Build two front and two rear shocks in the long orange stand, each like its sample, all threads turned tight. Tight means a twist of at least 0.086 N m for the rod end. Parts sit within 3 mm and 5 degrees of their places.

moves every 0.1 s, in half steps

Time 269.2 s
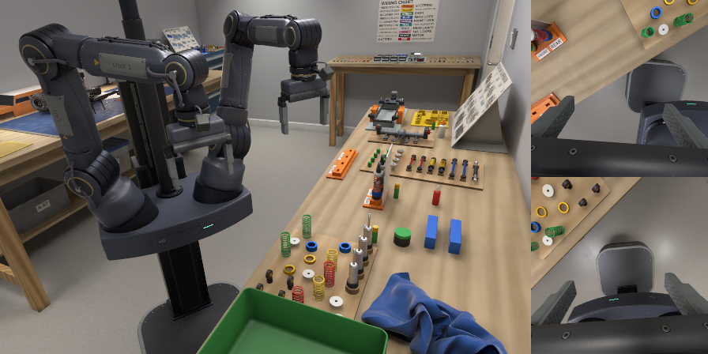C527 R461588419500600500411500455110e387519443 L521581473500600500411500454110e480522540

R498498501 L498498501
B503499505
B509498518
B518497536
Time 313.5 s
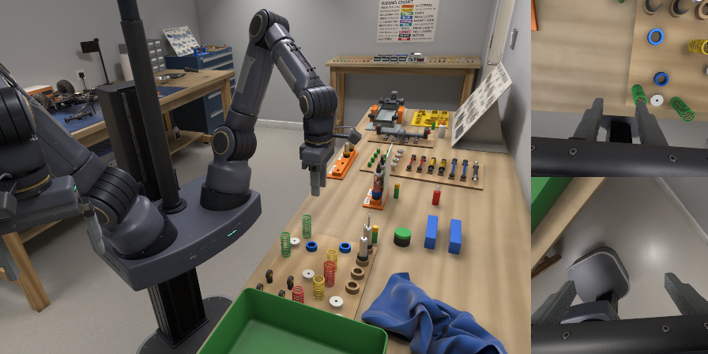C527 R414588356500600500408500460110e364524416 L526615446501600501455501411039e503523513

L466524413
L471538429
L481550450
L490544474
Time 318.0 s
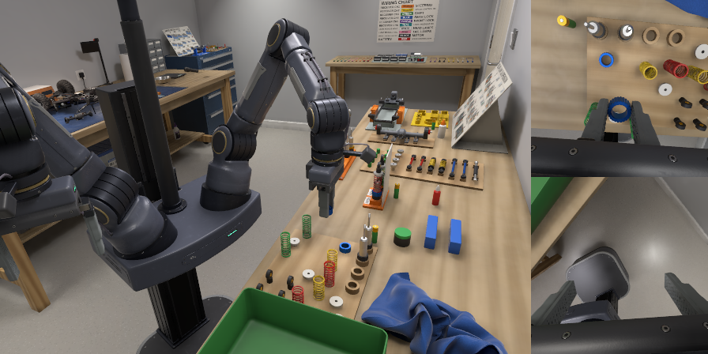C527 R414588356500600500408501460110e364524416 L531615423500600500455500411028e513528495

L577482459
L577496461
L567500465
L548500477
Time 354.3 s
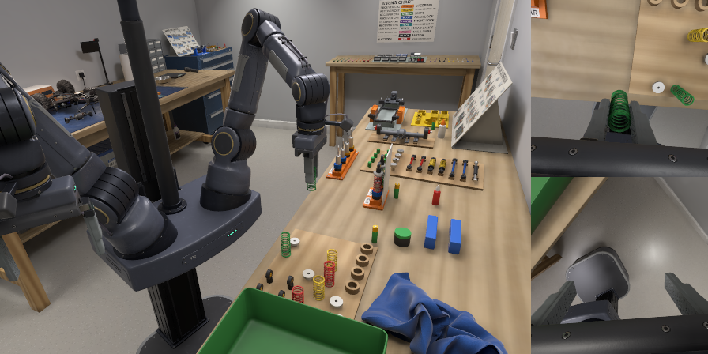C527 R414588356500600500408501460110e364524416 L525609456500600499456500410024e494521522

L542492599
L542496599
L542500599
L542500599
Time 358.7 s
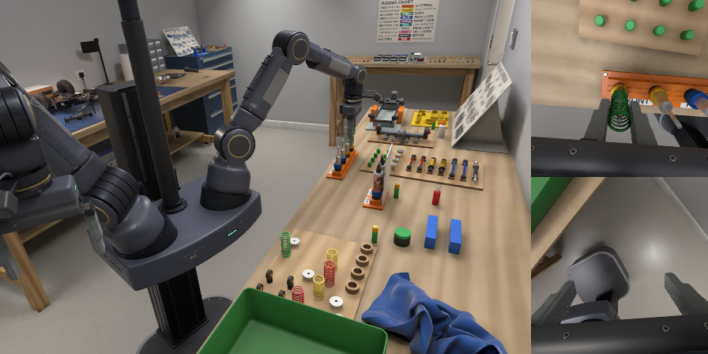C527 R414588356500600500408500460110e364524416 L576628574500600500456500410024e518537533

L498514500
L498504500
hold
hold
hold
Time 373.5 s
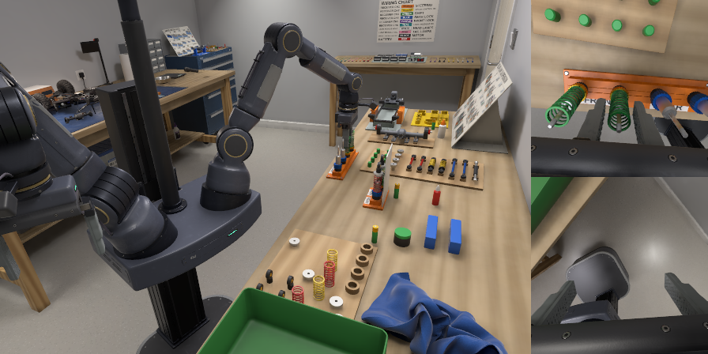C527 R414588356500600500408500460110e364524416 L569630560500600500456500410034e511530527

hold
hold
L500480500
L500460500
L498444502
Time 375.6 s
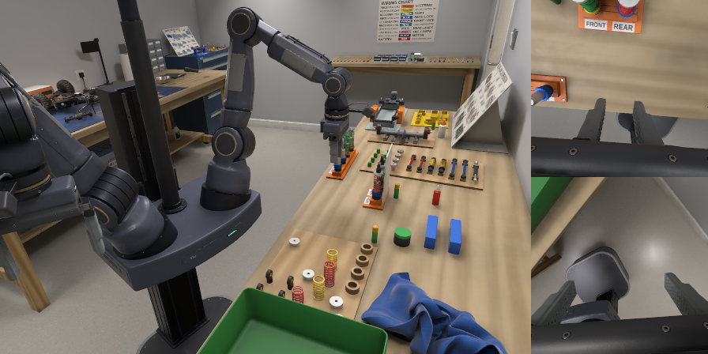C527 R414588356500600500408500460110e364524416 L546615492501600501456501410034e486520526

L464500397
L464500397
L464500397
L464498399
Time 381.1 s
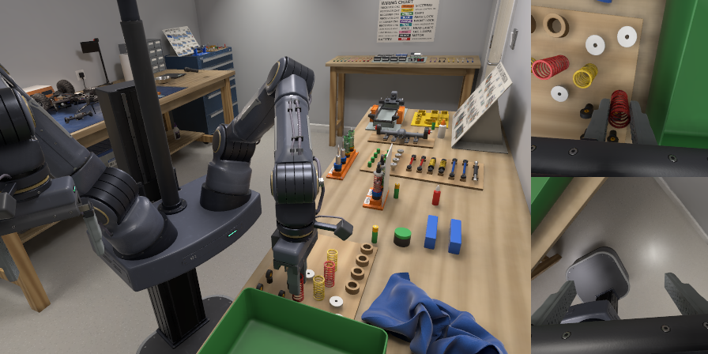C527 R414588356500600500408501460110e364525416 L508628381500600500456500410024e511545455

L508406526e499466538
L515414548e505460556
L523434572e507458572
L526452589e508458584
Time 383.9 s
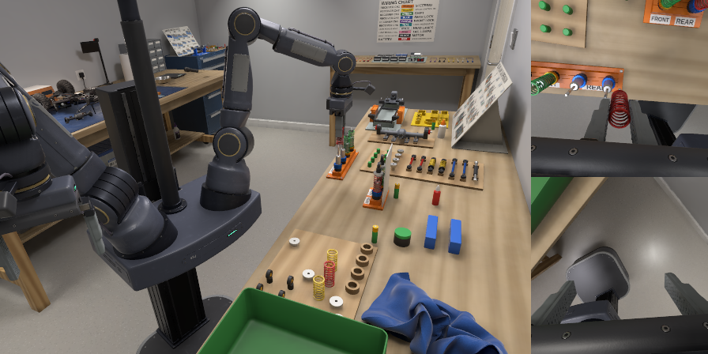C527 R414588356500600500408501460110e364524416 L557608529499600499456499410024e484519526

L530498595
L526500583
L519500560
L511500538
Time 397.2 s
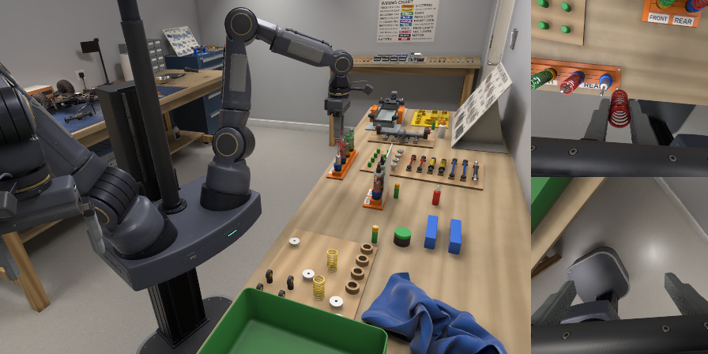C527 R414588356500600500408501460110e364524416 L555607527500600500457500410024e482519527

L507500536
L504500518
hold
hold
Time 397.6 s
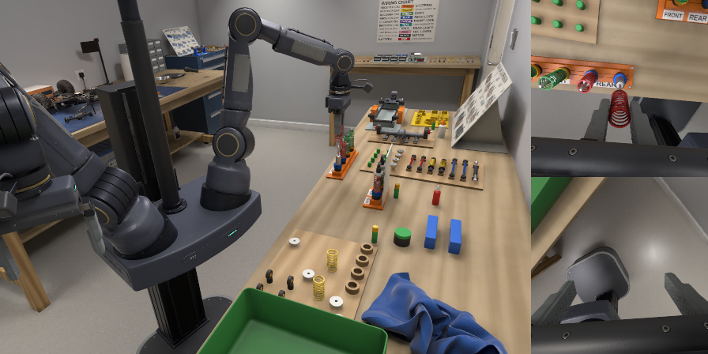C527 R414588356500600500408500460110e364524416 L556608532500600500457500410024e484519526

hold
hold
hold
L498500498
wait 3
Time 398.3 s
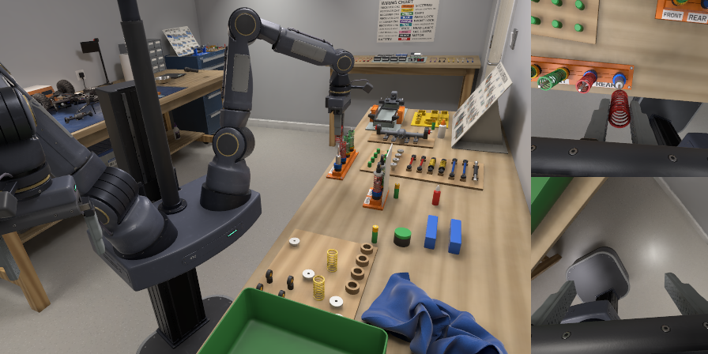C527 R414588356500600500408500460110e364524416 L556608532500600500457500410024e483519527

L498512502
L500528502
L500540502
L498546500
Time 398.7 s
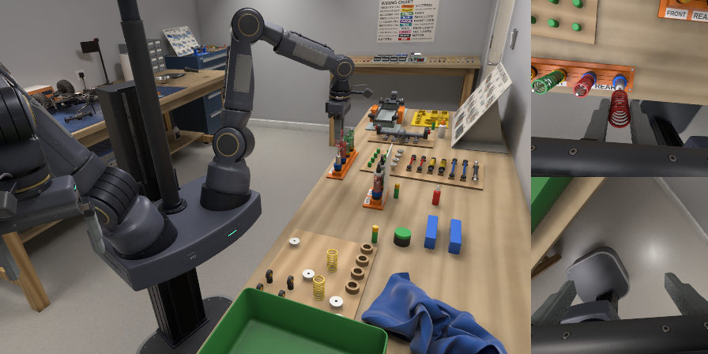C527 R414588356500600500408500460110e364524416 L556613532500600500457500410024e486520526

L498542500
L500534500
L500528500
L498526500
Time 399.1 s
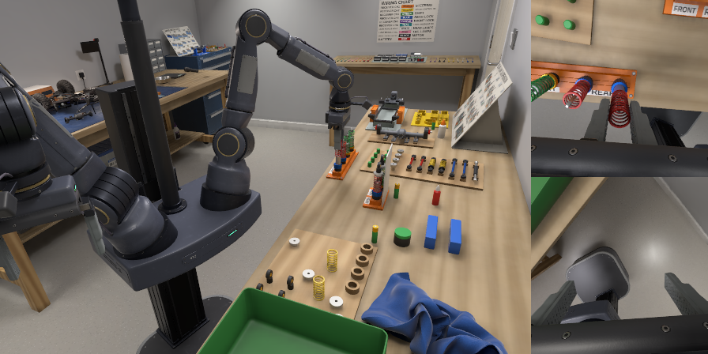C527 R414588356500600500408500460110e364524416 L556622532500600500457500410024e491521524

L498530502
L500532502
L500524500
L498514500
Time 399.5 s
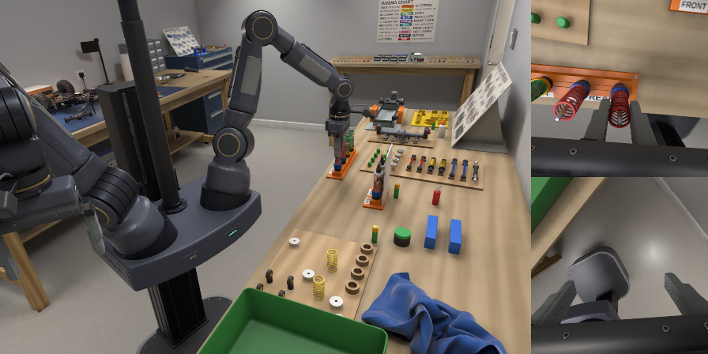C527 R414588356500600500408500460110e364525416 L556628532500600500457500410024e495521523

hold
L498500500
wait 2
L500498500500502500510
hold
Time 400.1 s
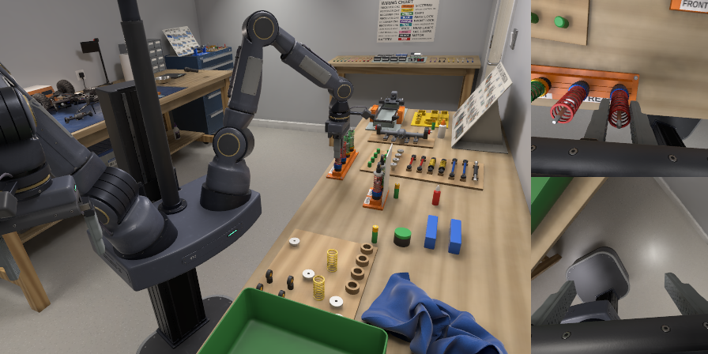C527 R414588356500600500408500460110e364524416 L556629532500600500456500410024e495522523

hold
hold
hold
hold
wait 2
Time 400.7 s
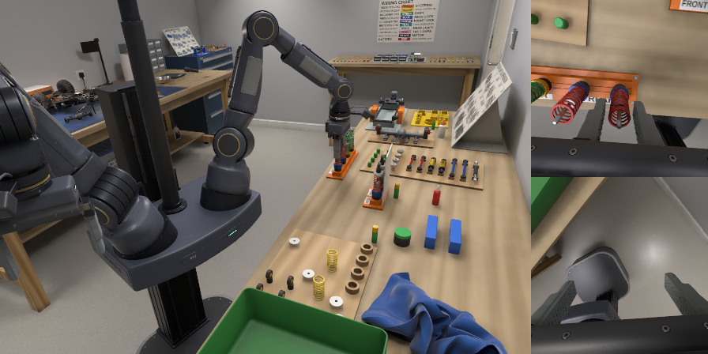C527 R414588356500600500408500460110e364524416 L556629532500600500456500410034e495522523

L498482502
L498464500
L498452500
L498446498498500500505
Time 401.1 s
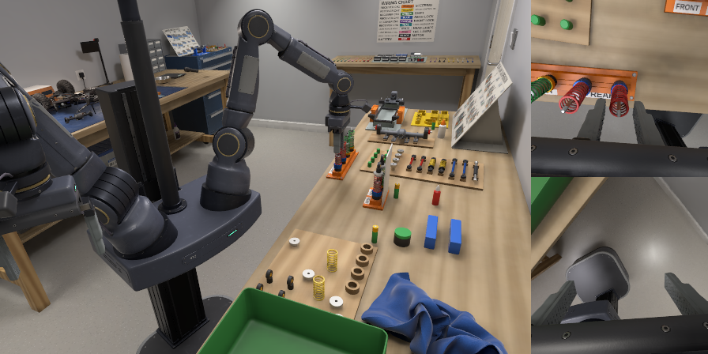C527 R414588356500600500408500460110e364524416 L556622532500600500456500410034e491521524

L496456486
L493470470
L485486442
L480494420
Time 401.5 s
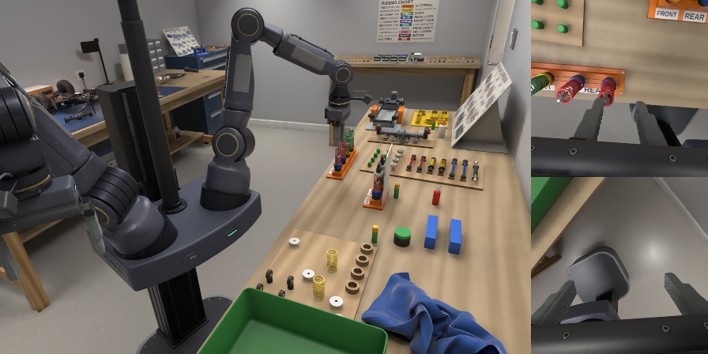C527 R414588356500600500408500460110e364524416 L554615525500600500456500410039e485520526

L478498404
L476500402
L476500400
L476498400
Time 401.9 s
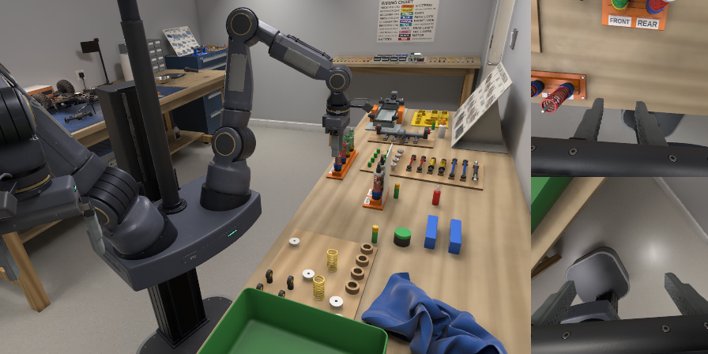C527 R414588356500600500408500460110e364524416 L549615503500600500456500410039e484520527

L472500399
L470500401
L464500403
L458498407
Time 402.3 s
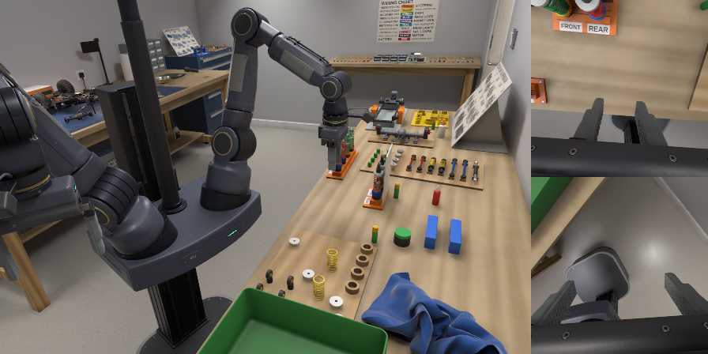C527 R414588356500600500408500460110e364525416 L542615481500600500456500410039e489520525

L452498411
L448498415
L440500415
L437502421
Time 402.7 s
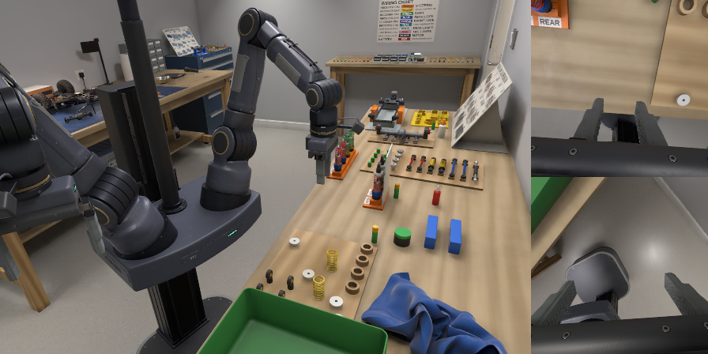C527 R414588356500600500408500460110e364525416 L531615461500600500456500410039e494521520

L433506421
L435512423
L439524425
L441538429e541510435
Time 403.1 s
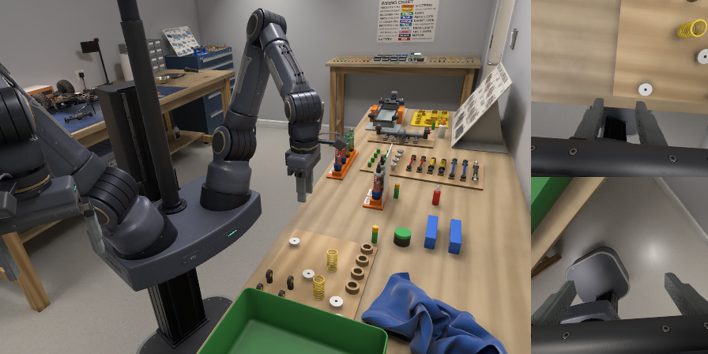C527 R414588356500600500408500460110e364525416 L517618443500600500456500410039e501521510

L455552447
L471562465
L486550484
L494532496
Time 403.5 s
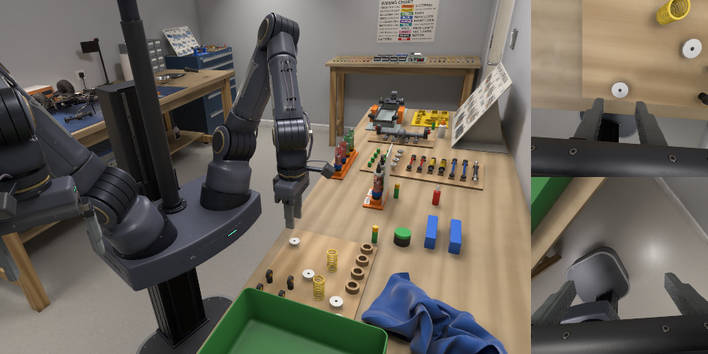C527 R414588356500600500408501460110e364524416 L510630434500600500456500410039e508524497

L498516502
hold
hold
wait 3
L500498504
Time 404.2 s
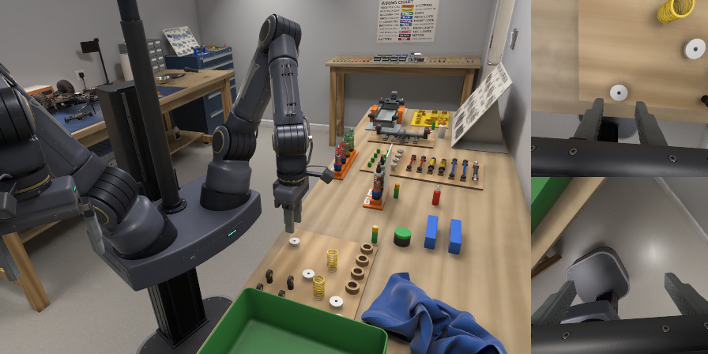C527 R414588356500600500408501460110e364524416 L509632434500600500456500410039e508525496

hold
hold
hold
L500512502
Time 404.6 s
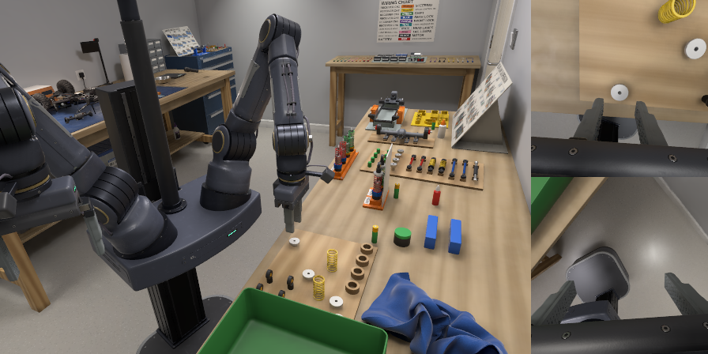C527 R414588356500600500408501460110e364524416 L510632435500600499456500410039e508525496

L500528502
L500542502
L500550500
L500544502
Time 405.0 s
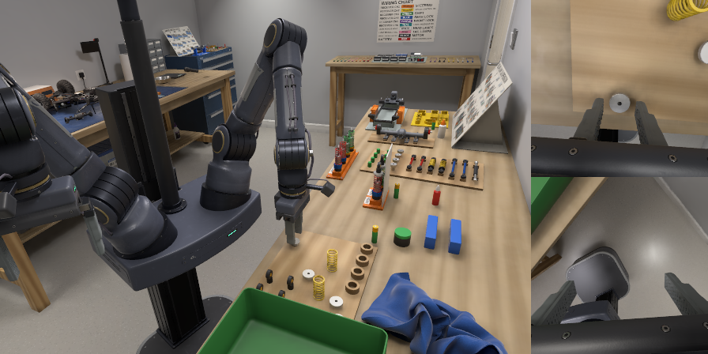C527 R414588356500600500408501460110e364524416 L510642434500600500456500410039e511527491

L498530502
L498516502
L500508502
hold
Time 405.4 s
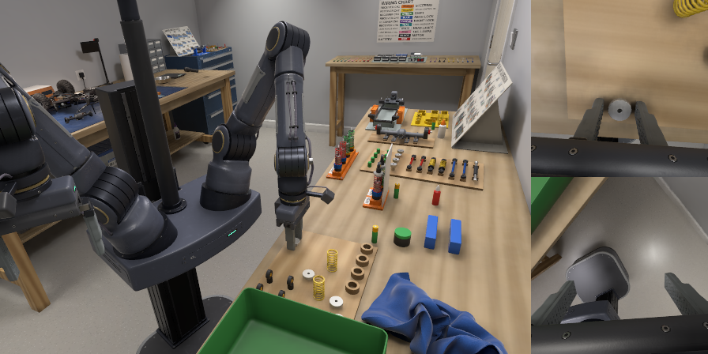C527 R414588356500600500408501460110e364524416 L510646435500600500456500410039e513529487

L500500502
L498500502500498500494
hold
hold
L500498502
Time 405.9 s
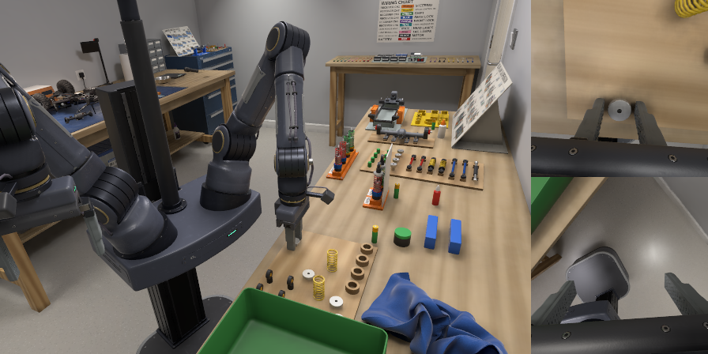C527 R414588356500600500408501460110e364524416 L510646435500600500457500410033e513529487

L500498502500500500494
hold
L500498502500500500494
hold
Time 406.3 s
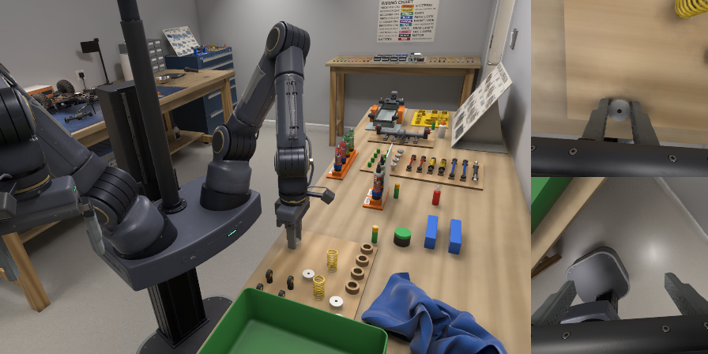C527 R414588356500600500408501460110e364524416 L510646435500600500457500410026e513529487

L498500502500500500494
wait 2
L500498502
hold
L500488502
L498472502
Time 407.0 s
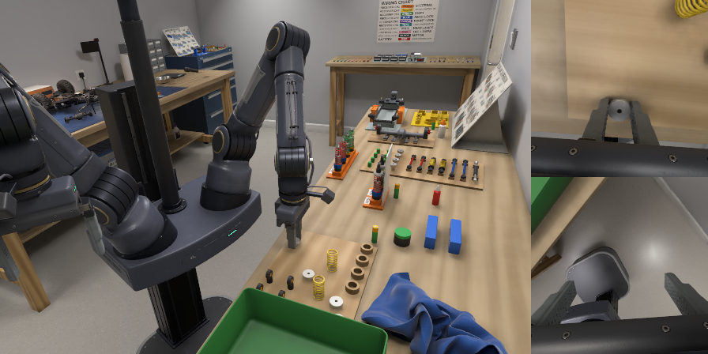C527 R414588356500600500408501460110e364524416 L510645435500600500457500410026e512528487

L500448506
L504422512
L511410528
L521410548
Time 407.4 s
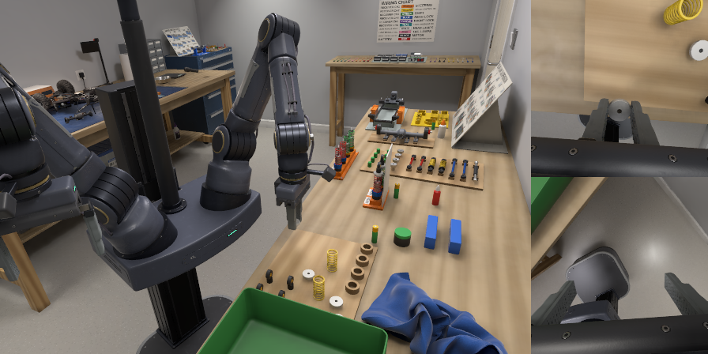C527 R414588356500600500408501460110e364524416 L511630437500600500457500410026e506523500

L531422565
L537440579
L540456589
L544466597
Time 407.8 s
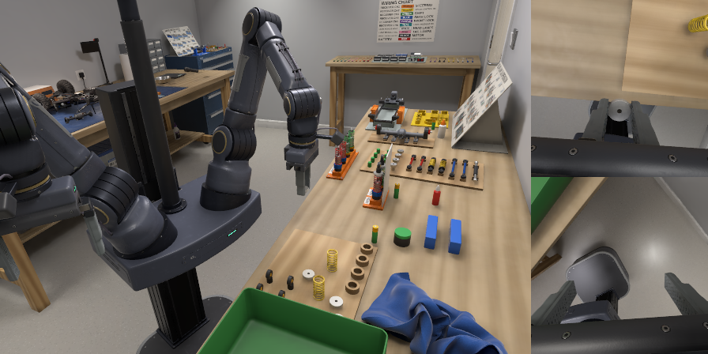C527 R414588356500600500408501460110e364524416 L519615454500600499457499410026e495520519

L544480597
L546488601
L546494599
L546498599
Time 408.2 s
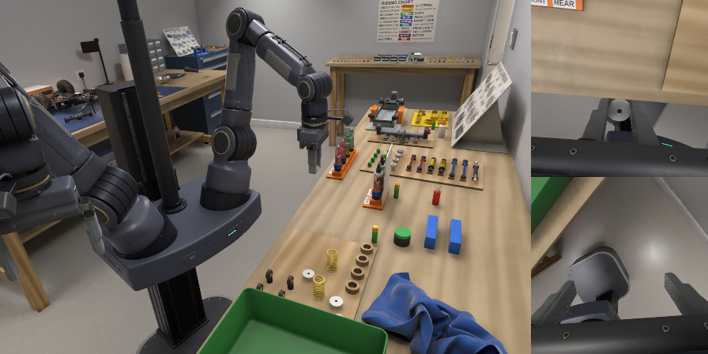C527 R414588356500600500408501460110e364524416 L529612475499600499457499410026e483520529

L546500599
L546500601
L546498599
L548500599
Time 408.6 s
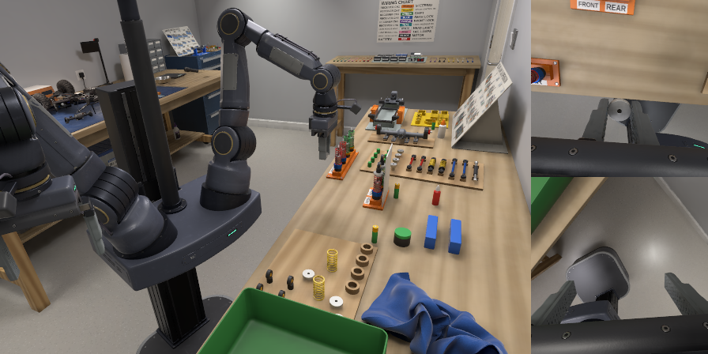C527 R414588356500600500408501460110e364524416 L539612497499600499457499410026e477520531

L548500599
L546500599
L546500599
L548500601
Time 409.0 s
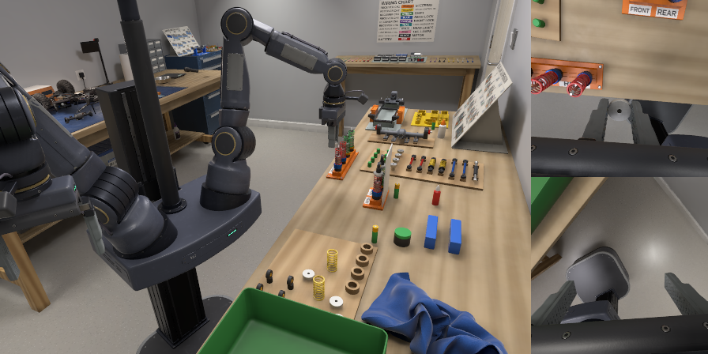C527 R414588356500600500408501460110e364524416 L550612519499600499457499410026e480519529

L546500599
L546500599
L546500597
L548500601
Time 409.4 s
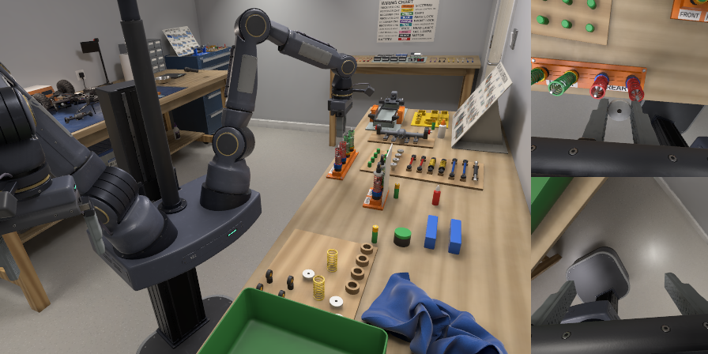C527 R414588356500600500408501460110e364524416 L560612541499600500457499410026e491520524

L548500601
L546498597
L544498595
L538500587
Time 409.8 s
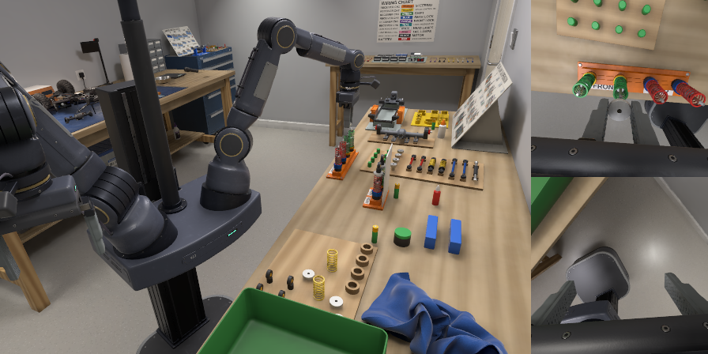C527 R414588356500600500408501460110e364524416 L571612563499600500457499410026e509527523

L531500569
L521500546
L510498524
L504498510
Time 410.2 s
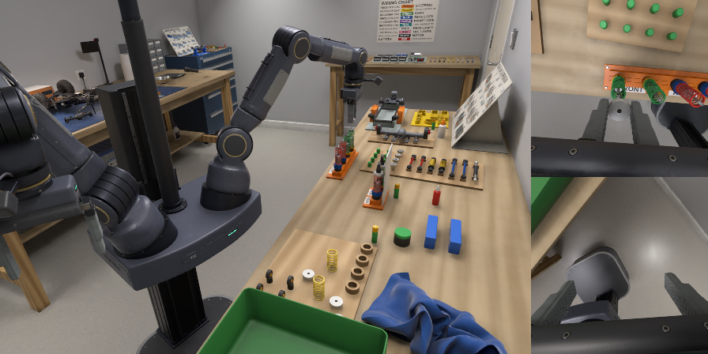C527 R414588356500600500408500460110e364524416 L576612574500600500457500410026e518534526

L498498502500500498500
hold
hold
L498512498
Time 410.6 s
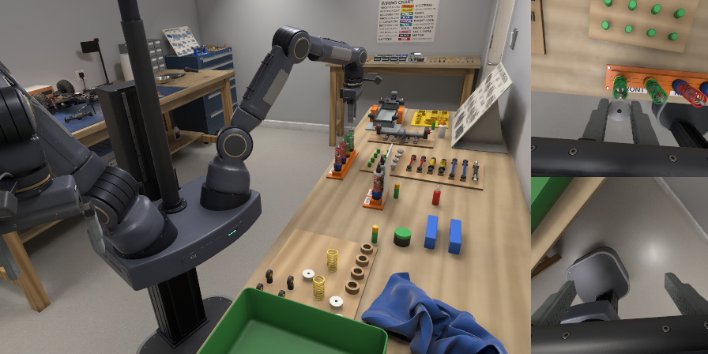C527 R414588356500600500408500460110e364524416 L576612574501600500457500410026e517533526

L498526496
L498528498
L498526500
L498526500
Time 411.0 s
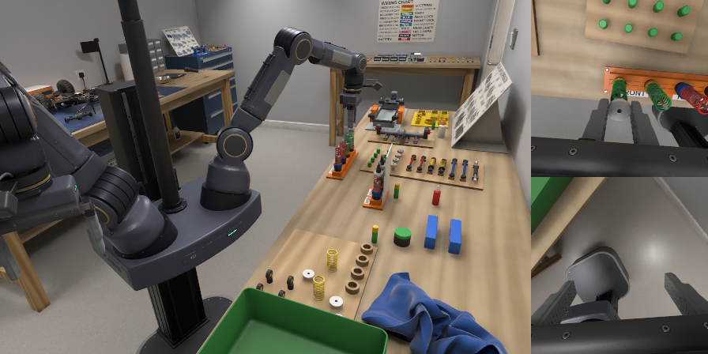C527 R414588356500600500408500460110e364524416 L576618574500600500457500410026e519535526

L498526500
L498522500
L498514500
hold
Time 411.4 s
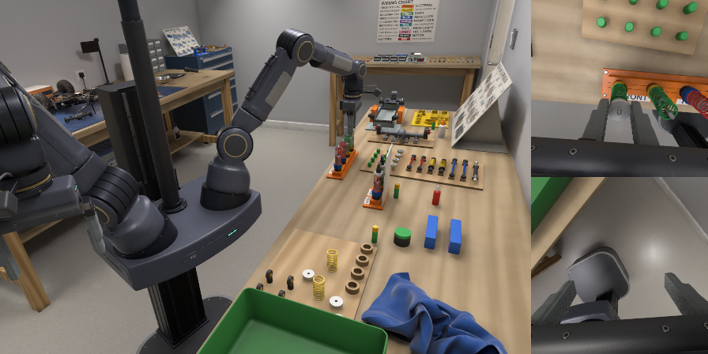C527 R414588356500600500408500460110e364524416 L576623574500600500457500410026e520536526

hold
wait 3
L498498498
hold
hold
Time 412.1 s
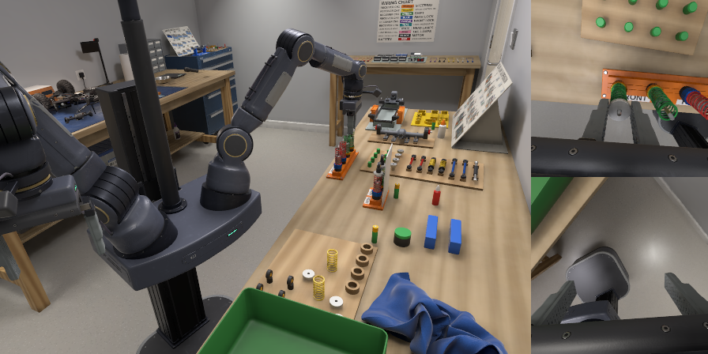C527 R414588356500600500408500460110e364524416 L576623573500600500457500410026e520536526

hold
L498498500500502500510
hold
L498498500500500500500
hold
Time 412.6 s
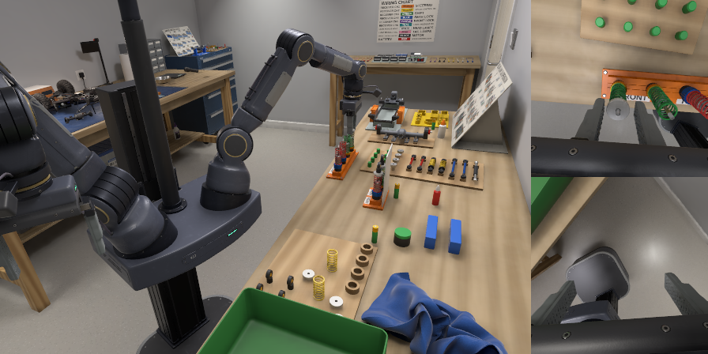C527 R414588356500600500408500460110e364524416 L576623573500600500456500410036e520536526

hold
hold
L498482500
L498466498500500500503
L494462492
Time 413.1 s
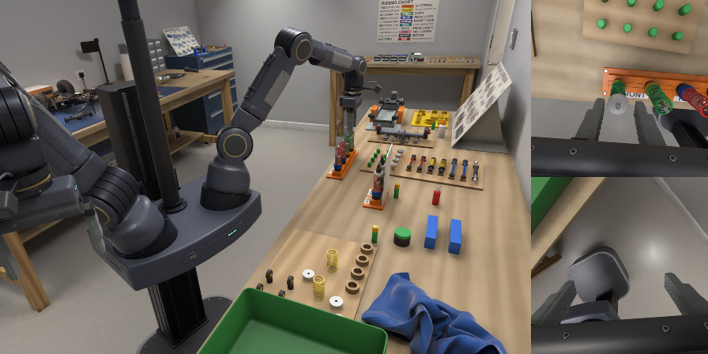C527 R414588356500600500408500460110e364524416 L576619573500600500456500410036e519535526

L490470478
L481480454
L473490429
L468494411
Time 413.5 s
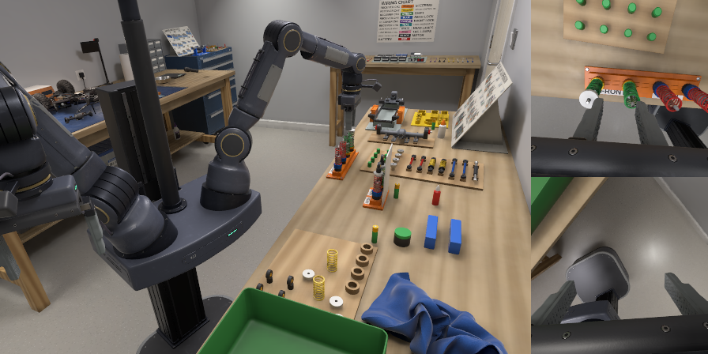C527 R414588356500600500408500460110e364524416 L571615561500600500456500410039e511528523

L464496401
L462498399
L462500399
L462500399
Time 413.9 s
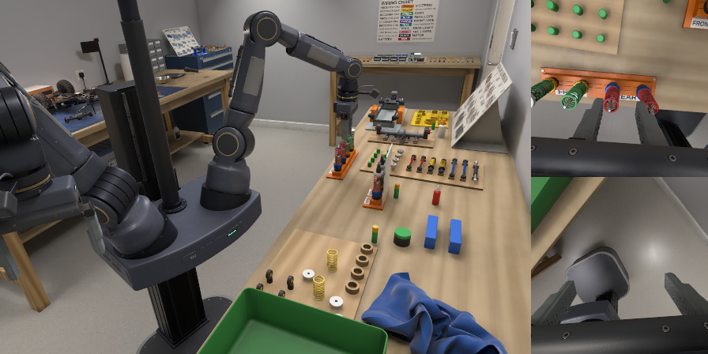C527 R414588356500600500408500460110e364524416 L563615539501600500456501410039e496522523

L464498403
L464498399
L464498399
L464500399
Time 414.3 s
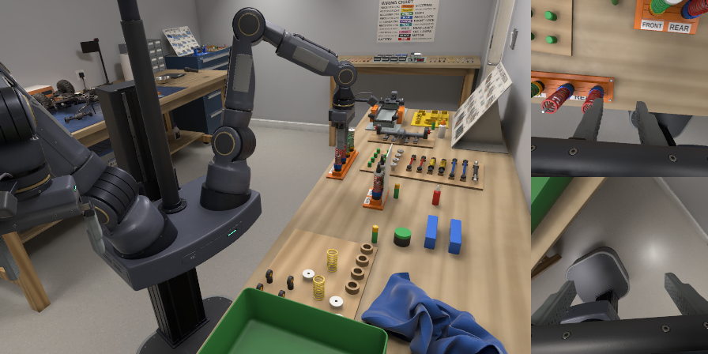C527 R414588356500600500408500460110e364524416 L556615516501600500456501410039e487520526

L464500401
L464498401
L464498401
L462500399
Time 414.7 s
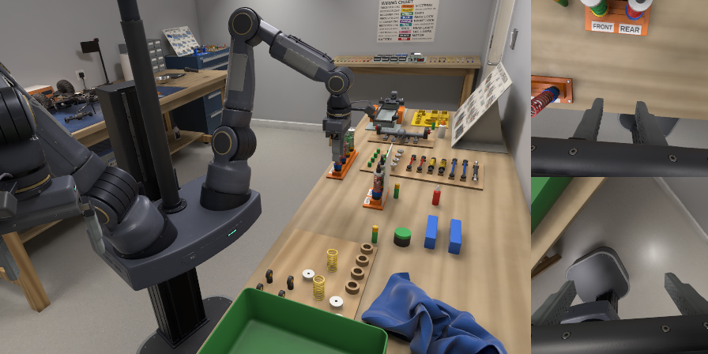C527 R414588356500600500408500460110e364524416 L548615494501600500456501410039e486520527

L464500401
L466500401
L464500401
L462500401
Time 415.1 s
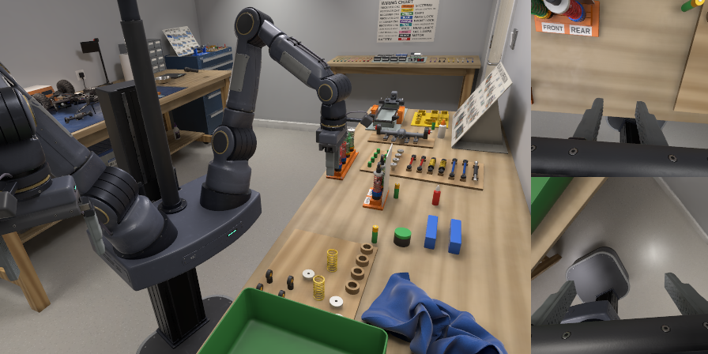C527 R414588356500600500408500460110e364524416 L540615472500600501456501410039e491520523

L464498401
L466498401
L464500401
L464500403
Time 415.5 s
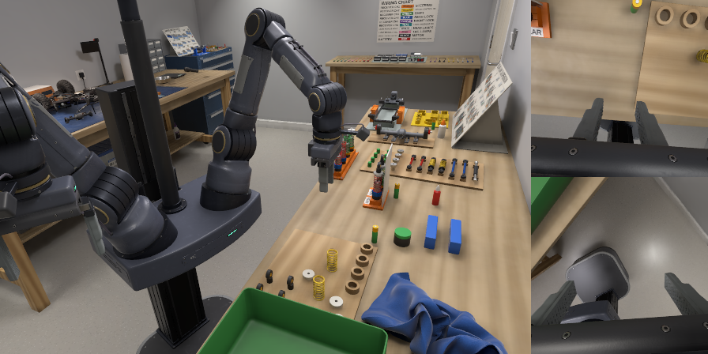C527 R414588356500600500408500460110e364524416 L532615450500600501456501410039e499521513

L464498401
L464498403
L464500403
L464504403
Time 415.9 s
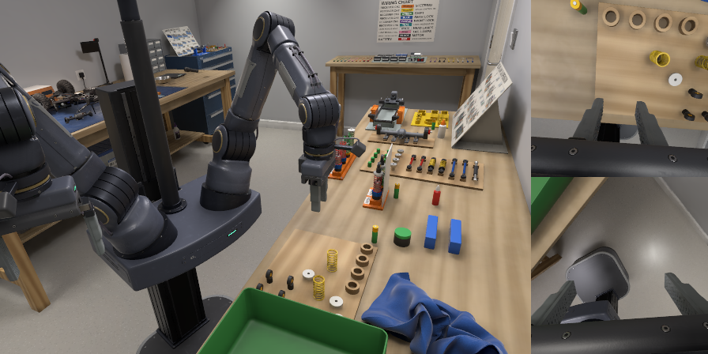C527 R414588356500600500408500460110e364524416 L524615428500600500456500410039e504523498

L464510403
L468524409
L470538413
L475552434
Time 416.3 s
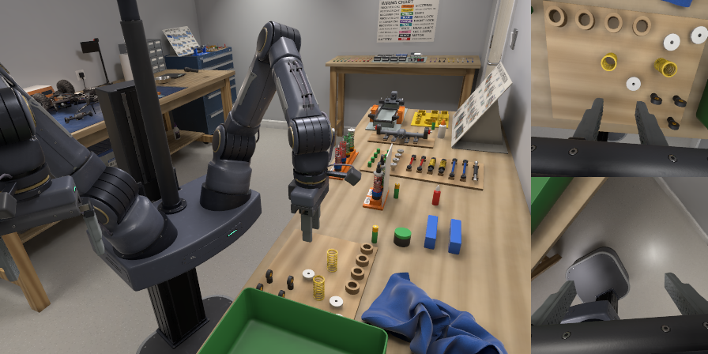C527 R414588356500600500408501460110e364524416 L517622408500600501456501410039e507528479

L481562456
L492552478
L498534494
L500516502
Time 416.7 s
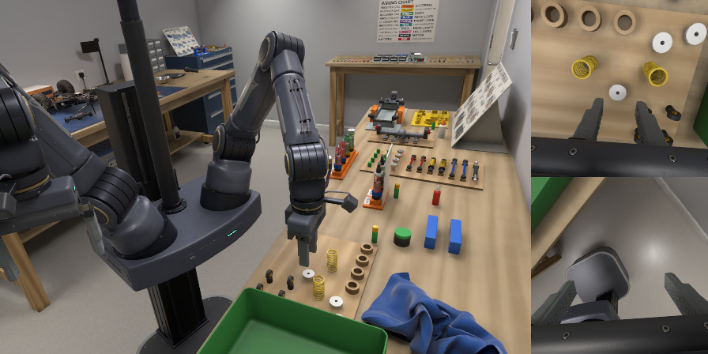C527 R414588356500600500408501460110e364524416 L515632403500600500456500410039e508532470

hold
hold
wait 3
L502498504
hold
